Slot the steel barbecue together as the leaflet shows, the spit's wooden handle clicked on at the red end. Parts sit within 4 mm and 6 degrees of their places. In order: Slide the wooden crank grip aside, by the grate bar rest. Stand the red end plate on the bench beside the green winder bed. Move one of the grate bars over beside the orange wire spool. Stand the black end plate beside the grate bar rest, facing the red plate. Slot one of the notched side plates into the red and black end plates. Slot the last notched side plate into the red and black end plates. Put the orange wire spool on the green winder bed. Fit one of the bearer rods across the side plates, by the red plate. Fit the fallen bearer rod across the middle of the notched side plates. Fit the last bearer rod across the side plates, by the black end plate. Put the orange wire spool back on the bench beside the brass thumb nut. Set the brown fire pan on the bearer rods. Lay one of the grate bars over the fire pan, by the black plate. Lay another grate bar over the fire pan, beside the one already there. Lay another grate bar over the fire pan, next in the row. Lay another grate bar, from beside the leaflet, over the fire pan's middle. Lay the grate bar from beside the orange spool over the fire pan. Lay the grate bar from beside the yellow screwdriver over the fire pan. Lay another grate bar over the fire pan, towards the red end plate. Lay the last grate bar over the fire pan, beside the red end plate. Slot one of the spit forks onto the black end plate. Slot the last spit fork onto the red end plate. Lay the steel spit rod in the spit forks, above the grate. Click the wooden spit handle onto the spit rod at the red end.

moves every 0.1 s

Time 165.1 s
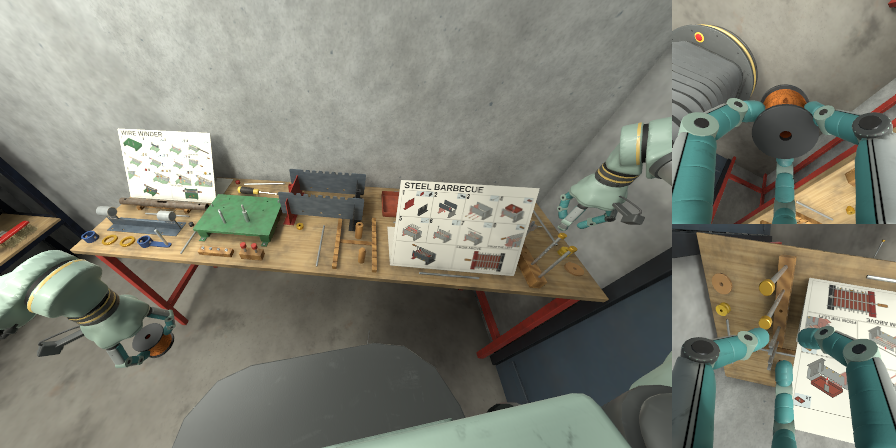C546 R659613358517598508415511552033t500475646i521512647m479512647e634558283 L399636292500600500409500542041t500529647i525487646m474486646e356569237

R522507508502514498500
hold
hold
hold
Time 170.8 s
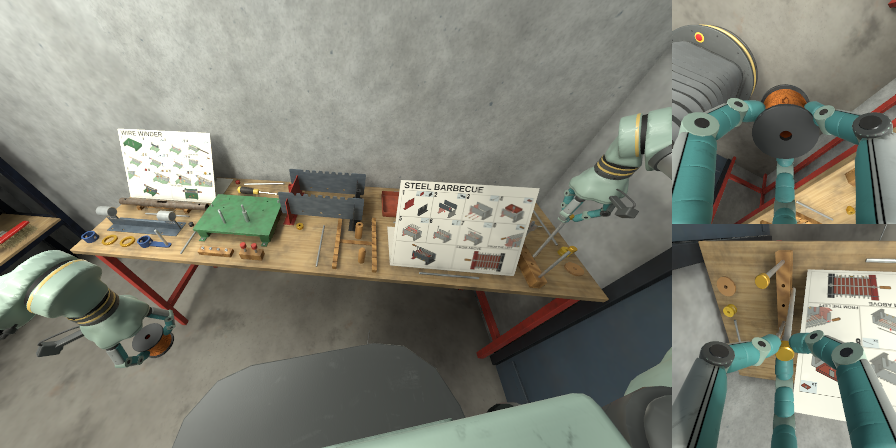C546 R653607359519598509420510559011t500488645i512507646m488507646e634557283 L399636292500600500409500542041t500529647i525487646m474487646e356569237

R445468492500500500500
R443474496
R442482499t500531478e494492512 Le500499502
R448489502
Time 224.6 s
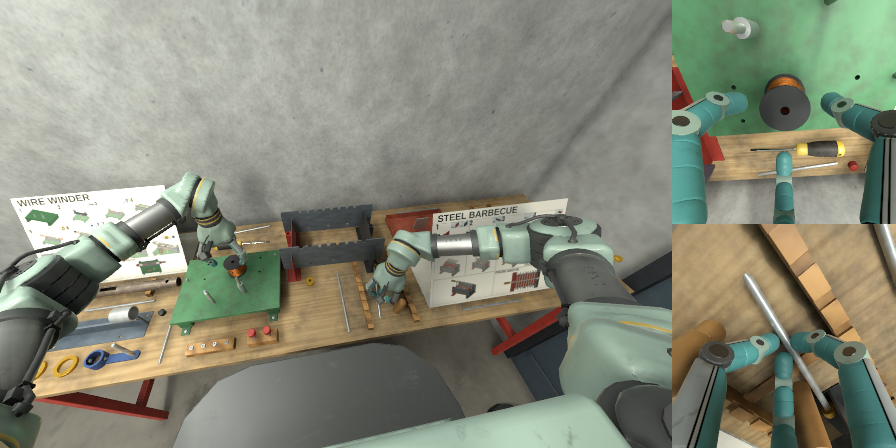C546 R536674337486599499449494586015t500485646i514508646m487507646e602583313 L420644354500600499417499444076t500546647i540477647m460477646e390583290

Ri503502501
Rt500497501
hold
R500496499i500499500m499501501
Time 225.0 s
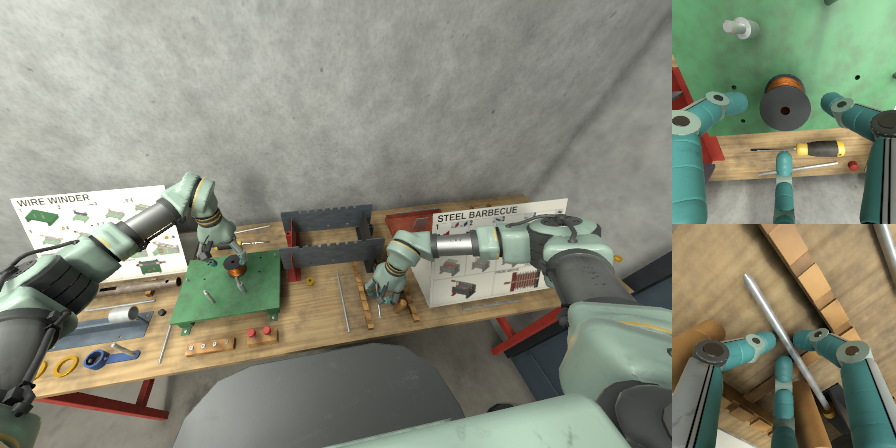C546 R536674337486599499449494586020t500482646i516509647m485509646e602583313 L420644354500600499417499444076t500546647i540477647m460477646e390583290

R501492499
R502484499i499500500
R504477499
R504469499t500501500
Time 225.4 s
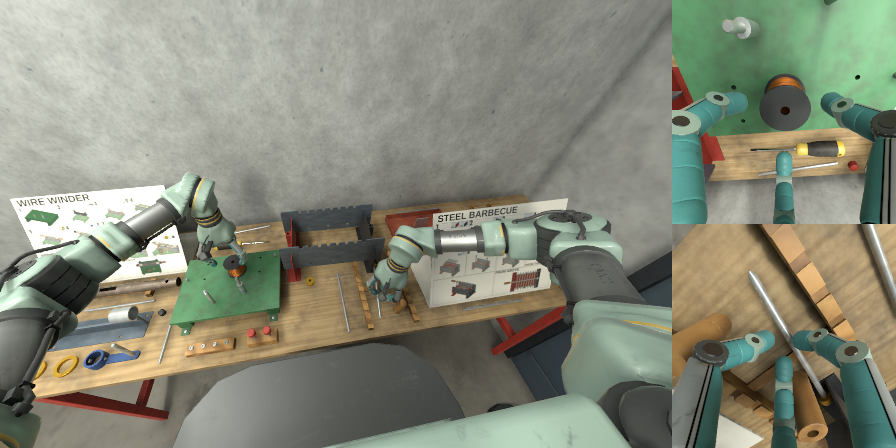C546 R536668337486599499449494586021t500481647i515509647m484509647e603580313 L420644354500600499417499444076t500546647i540477647m460477646e390583290

R505464499
R503460501500506500500
R499460505500516498500
R494462509499527497500
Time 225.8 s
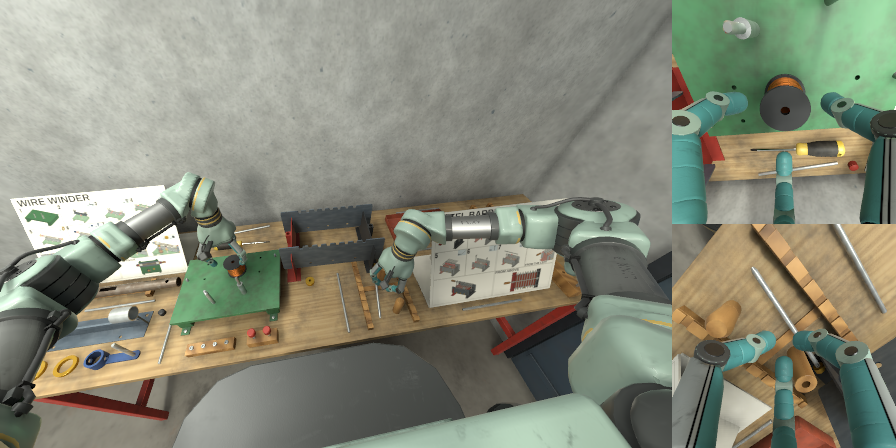C546 R537655338487599501458494591020t500482647i515509647m484509647e606573313 L420644354500600499417499444076t500546647i540477647m460477646e390583290

R490466512499535495500
R490472513498538495500
R490478512498540495500
R493486508497540496500
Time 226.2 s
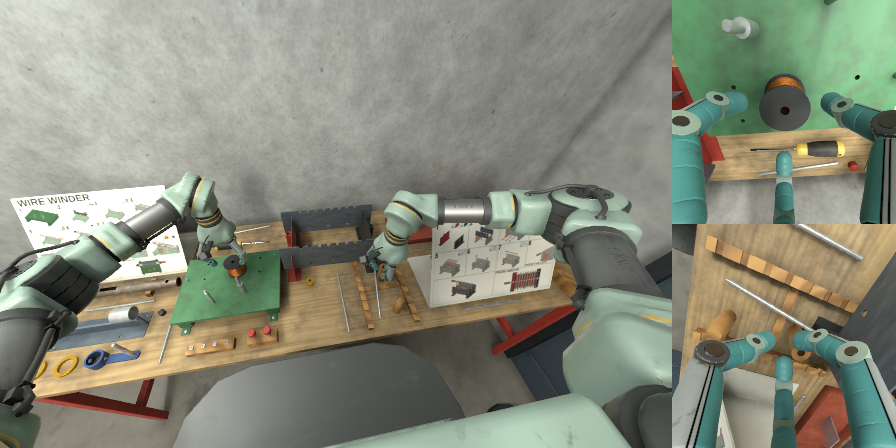C546 R534646343494600503503498600020t500482647i515509647m484509647e602569316 L420644354500600499417499444076t500546647i540477647m460477646e390583290

R494493505497540496500
R497498503497537496500e487509506
R498500501497531497500
R499500500498522498500
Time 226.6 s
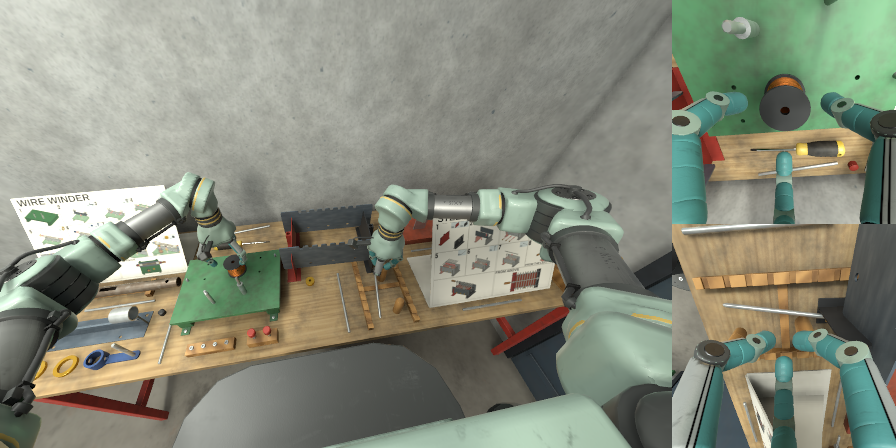C546 R533645344499600500545500589020t500482647i515509647m484509647e598571319 L420644354500600499417499444076t500546647i540477647m460477646e390583290

hold
hold
R500499499
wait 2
Rt500496501i503501501m498501501
Rt500481505i516509505m485509504
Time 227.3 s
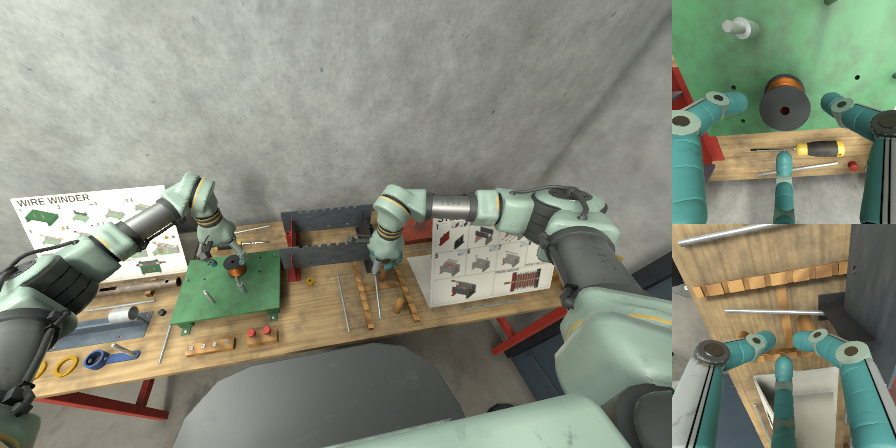C546 R533646344500600500550500587021t500482647i516509647m484509647e597572319 L420644354500600499417499444076t500546647i540477647m460477646e390583290

Rt500461506i536520505m465520505
Rt500449501i548527500m453527500
Rt500455495i541524495m459524495
Rt500472494
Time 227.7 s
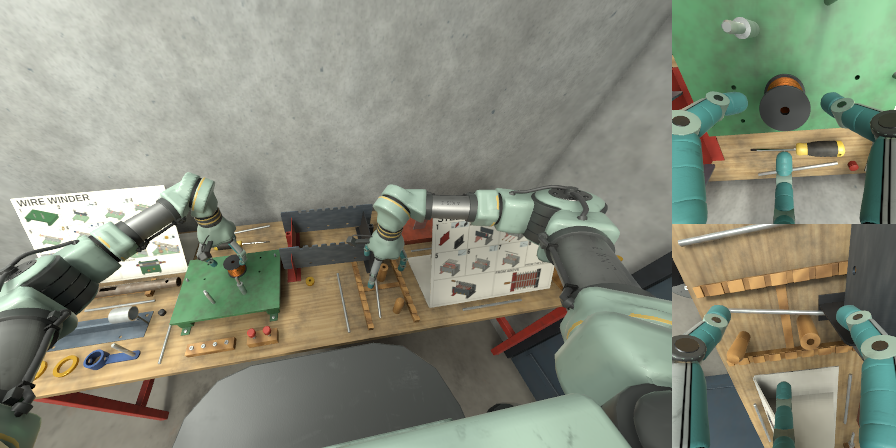C546 R533646344500600500550500587123t500430651i560535651m440534651e597572319 L420644354500600499417499444076t500546647i540477647m460477646e390583290

Rt500488496
Ri504502498
hold
hold
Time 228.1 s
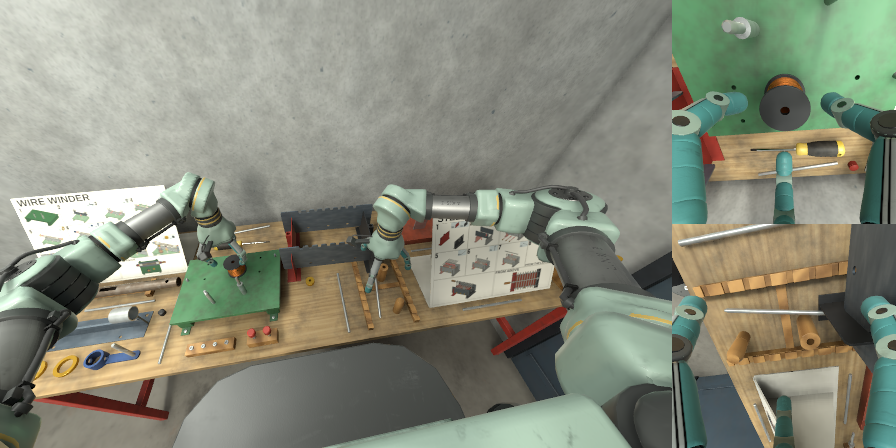C546 R533646344500600500550500587142t500418647i571541647m430541647e597572319 L420644354500600499417499444076t500546647i540477647m460477646e390583290

Rt500512500i493496500m507496500
Ri489494500m510494500
Rt500511500i490494500m510494500
Rt500507499i491495499m509495499
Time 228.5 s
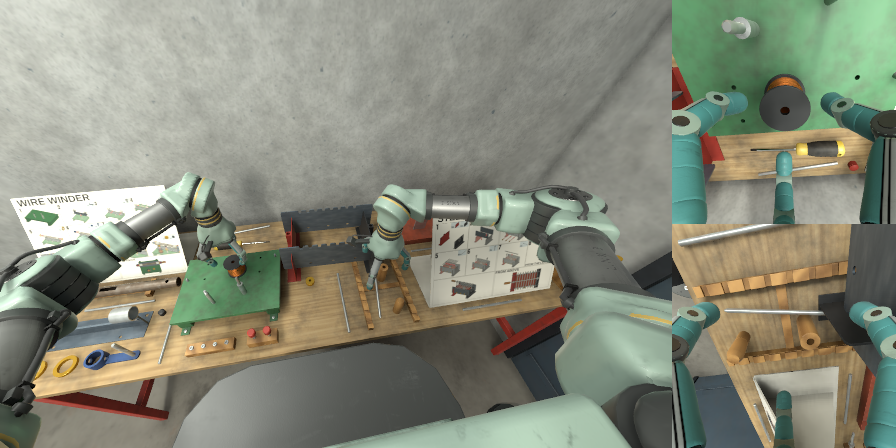C546 R533646344500600500550500587124t500430647i561535647m439535647e597572319 L420644354500600499417499444076t500546647i540477647m460477646e390583290

Rt500505500i490494500m510494500
Rt500505500i490494500m510494500
Rt500505500i489494500m510494500
Rt500507500i490494500m510494500
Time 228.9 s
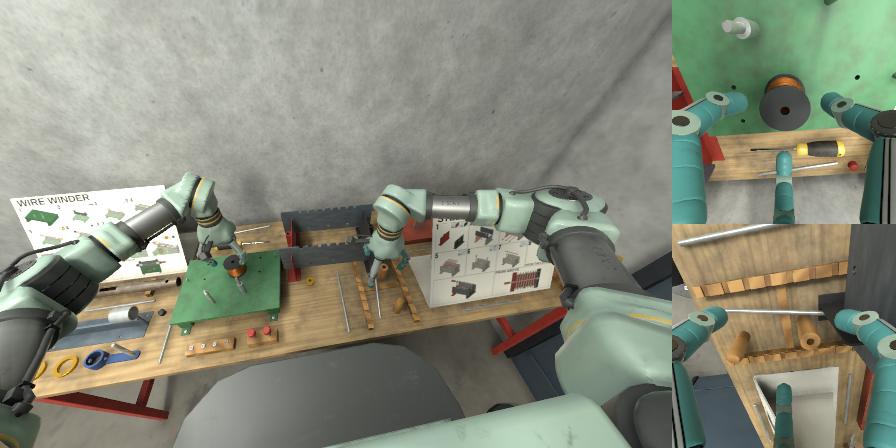C546 R533646344500600500550500587102t500437647i549529647m451529647e597572319 L420644354500600499417499444076t500546647i540477647m460477646e390583290

Rt500508500i490494500m510494500
Rt500508500i490494497m510494498
Rt500508499i490494493m510494493
Rt500509500i490494490m510494490
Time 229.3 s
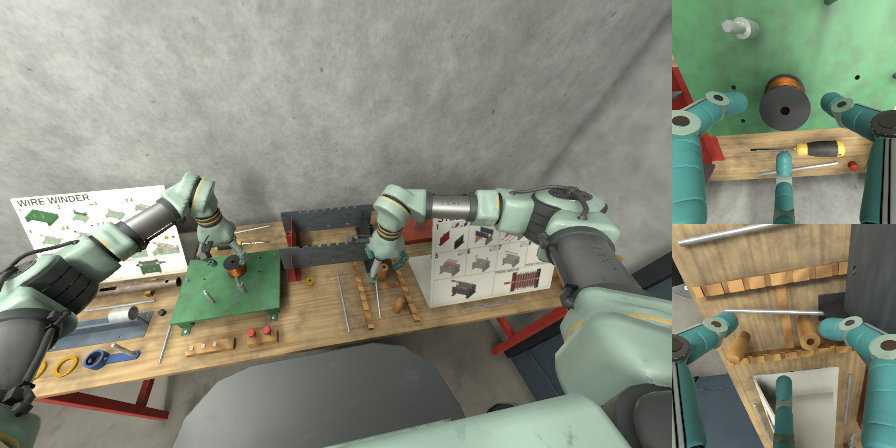C546 R533646344500600500550500587076t500447647i536521644m463521644e597572319 L420644354500600499417499444076t500546647i540477647m460477646e390583290

Rt500509500i489494489m511494488
Rt500512494i490494492m510494492
Rt500512490i491495496m510495496
Rt500512488i492495499m508495499
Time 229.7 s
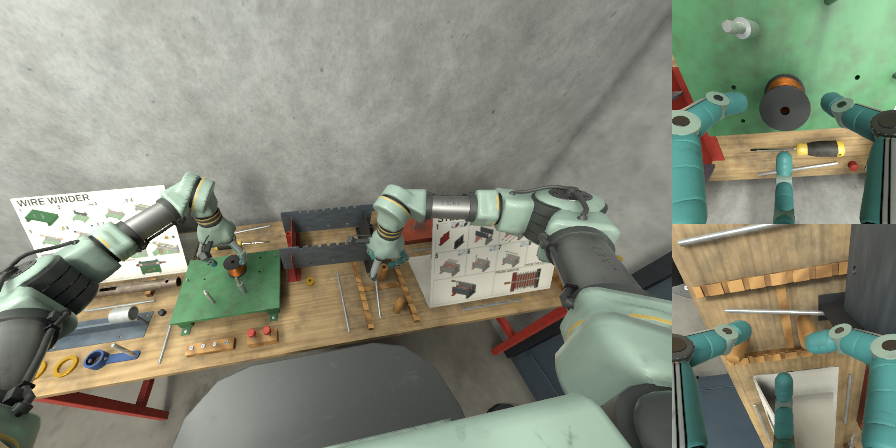C546 R533646344500600500550500587048t500461641i524514633m476514633e597572319 L420644354500600499417499444076t500546647i540477647m460477646e390583290

Rt500512491i495497499m505497499
Rt500509495i495497500m505497500
Rt500507498
Rt500505500
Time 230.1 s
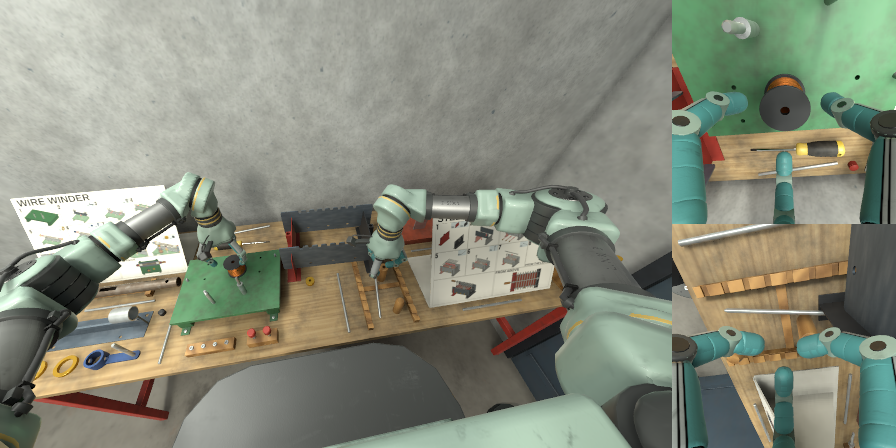C546 R533646344500600500550500587030t500473633i518510633m482510633e597572319 L420644354500600499417499444076t500546647i540477647m460477646e390583290

Rt500504500
Rt500503500
Rt500503499i497498498m503498498
Rt500503500i500500499m500500499
Rt500502499i498499498m502499498
Rt500502500i501501501m499501501
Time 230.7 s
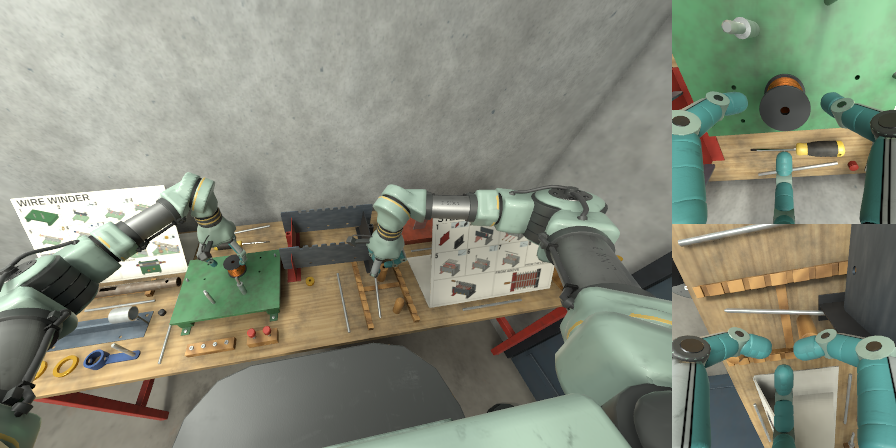C546 R533646344500600500550500587022t500480632i516509632m484509632e597572319 L420644354500600499417499444076t500546647i540477647m460477646e390583290

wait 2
R500500499
R500501499
R500502499
R500503499
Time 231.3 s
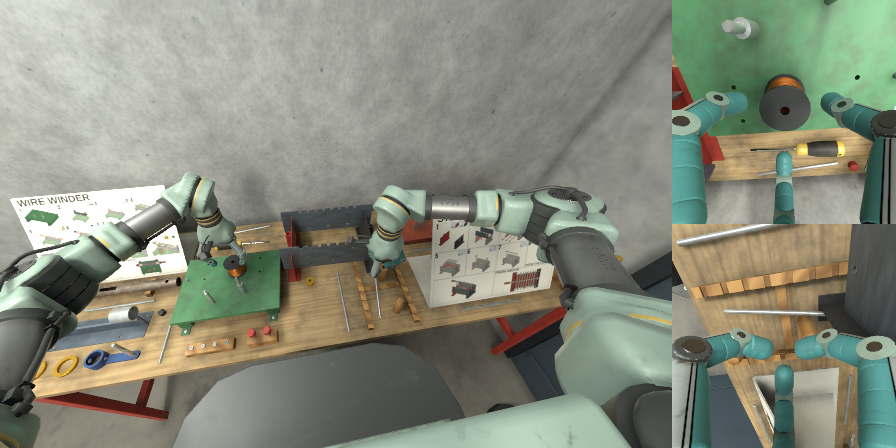C546 R533646344500600500550500587022t500481632i517510633m484510633e597572319 L420644354500600499417499444076t500546647i540477647m460477646e390583290

R501503498500501500500
R501503498
R501503498
R500503499
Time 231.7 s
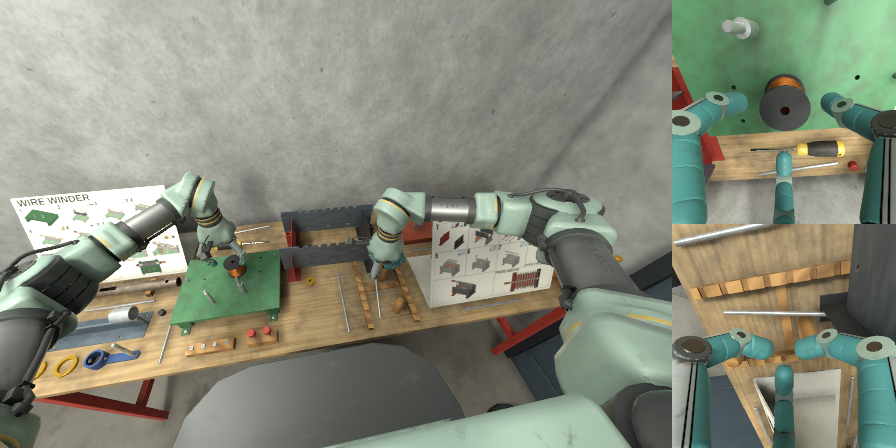C546 R533648344500600500551500586022t500481632i517510633m484510633e597573319 L420644354500600499417499444076t500546647i540477647m460477646e390583290

R500503499
R500503499
R500503499
R500503499
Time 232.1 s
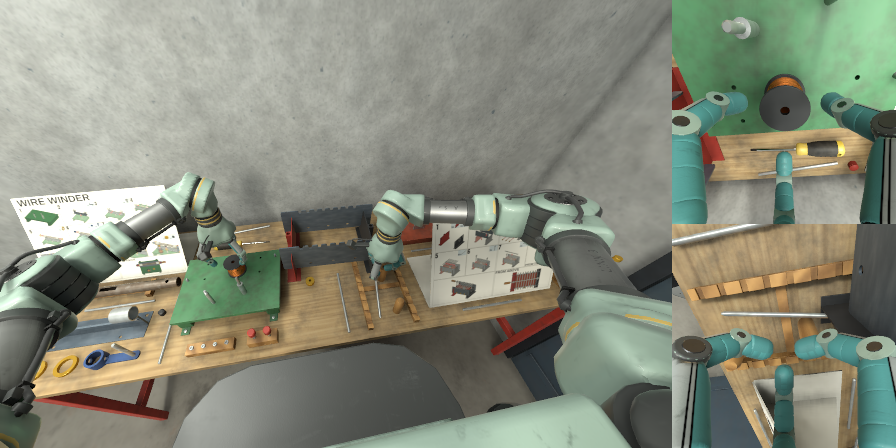C546 R533649344500600500551500586022t500481632i517510633m484510633e597574319 L420644354500600499417499444076t500546647i540477647m460477646e390583290

R500503499
R500503499
R500503499
R500503499
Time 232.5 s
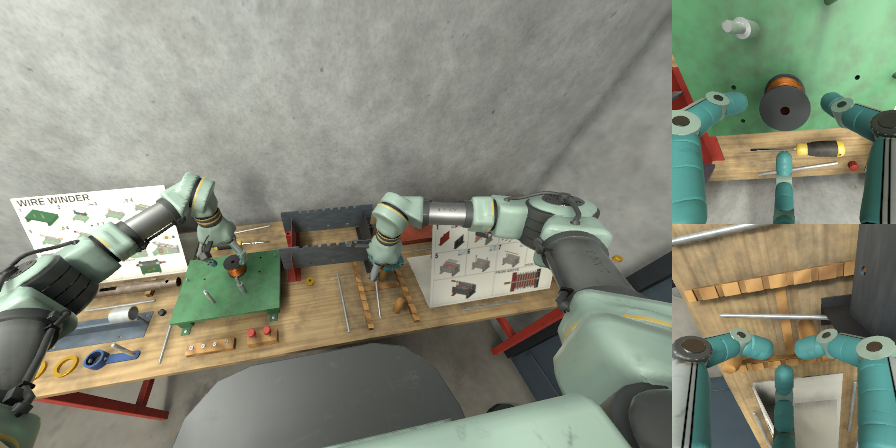C546 R533651344500600500550500586022t500481632i517510633m484510633e597575319 L420644354500600499417499444076t500546647i540477647m460477646e390583290

R501503499
R501503499
R501503499
R500503499
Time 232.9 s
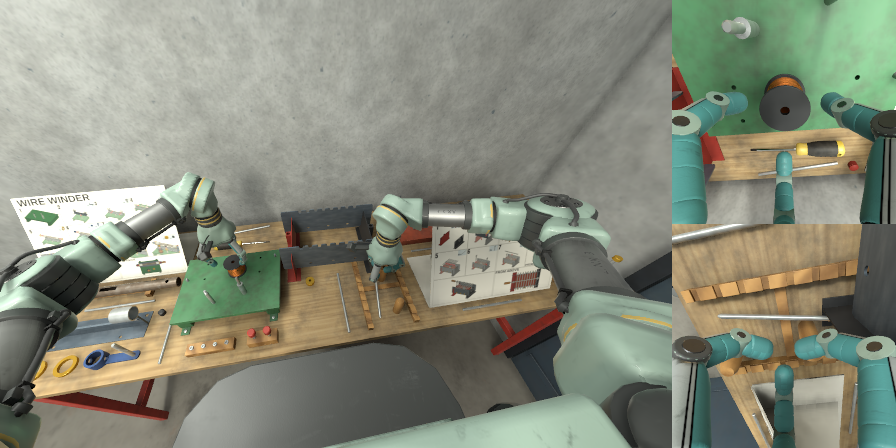C546 R533652344500600500551500586022t500481632i517510633m484510633e597576318 L420644354500600499417499444076t500546647i540477647m460477646e390583290

R500503499501501500500
R500502499
R500502499
R500502499
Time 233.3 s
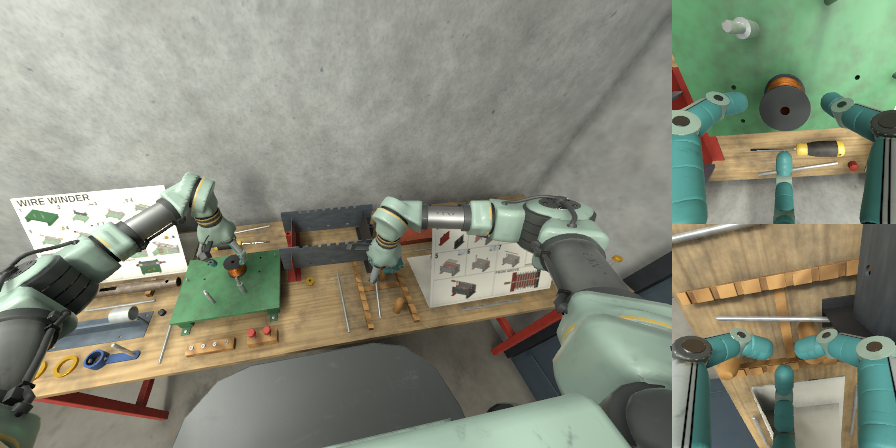C546 R533654344500600501551500586022t500481632i517510633m484510633e597577318 L420644354500600499417499444076t500546647i540477647m460477646e390583290

R500503499
R500503498
R500503498
R500503498
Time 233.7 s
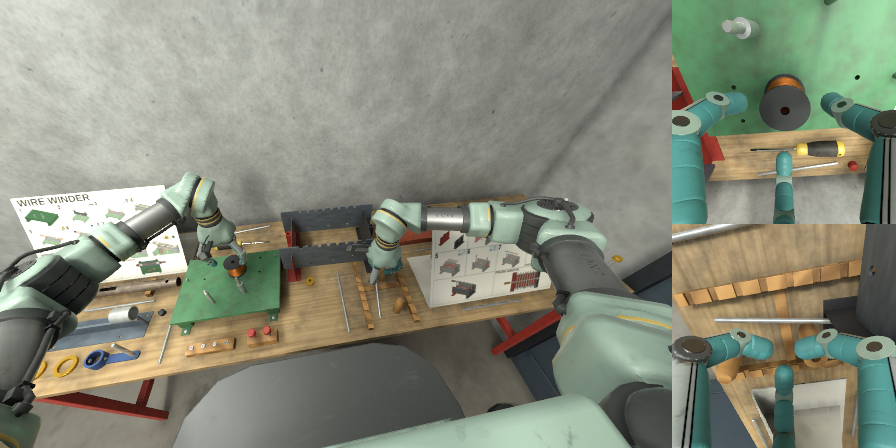C546 R533655344500600501551500586022t500481632i517510633m484510633e596578318 L420644354500600499417499444076t500546647i540477647m460477646e390583290

R500508499
R500516499
R500524499
R500527499
